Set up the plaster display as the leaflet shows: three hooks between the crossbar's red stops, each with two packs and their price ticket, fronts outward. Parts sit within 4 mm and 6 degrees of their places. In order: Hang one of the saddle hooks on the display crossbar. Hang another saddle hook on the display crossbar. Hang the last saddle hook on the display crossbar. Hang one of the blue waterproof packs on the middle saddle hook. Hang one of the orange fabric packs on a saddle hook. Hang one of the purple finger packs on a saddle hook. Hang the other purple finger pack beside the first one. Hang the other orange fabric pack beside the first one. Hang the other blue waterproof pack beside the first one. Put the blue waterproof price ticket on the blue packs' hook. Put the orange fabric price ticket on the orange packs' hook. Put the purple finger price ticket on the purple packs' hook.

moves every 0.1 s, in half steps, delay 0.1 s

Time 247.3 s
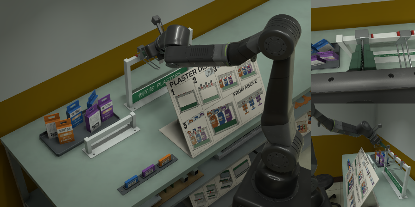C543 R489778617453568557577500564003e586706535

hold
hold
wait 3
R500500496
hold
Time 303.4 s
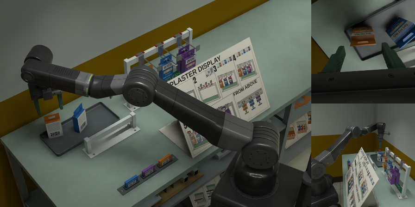C543 R402812577500600500594500534069e488754542

hold
R502512499
R504524498
R504538498
R504542500
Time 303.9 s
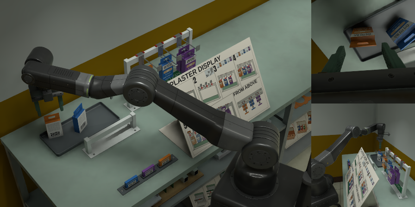C543 R402815577500600500594500534069e488754541

R503538501
R503526501
R502514499
hold
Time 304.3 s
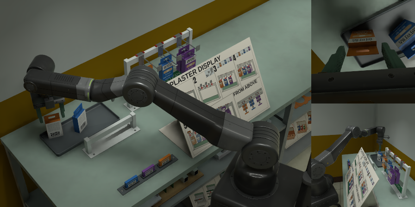C543 R402823577500600500594500534069e488755542

hold
R504498500500500500478
hold
R503498501
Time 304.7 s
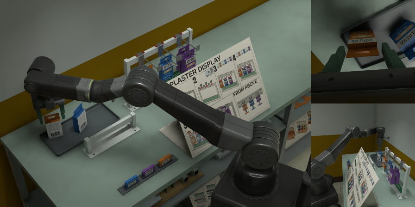C543 R402824576500600500594500534069e488755541

hold
hold
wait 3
R503486501500500500504
R504472500
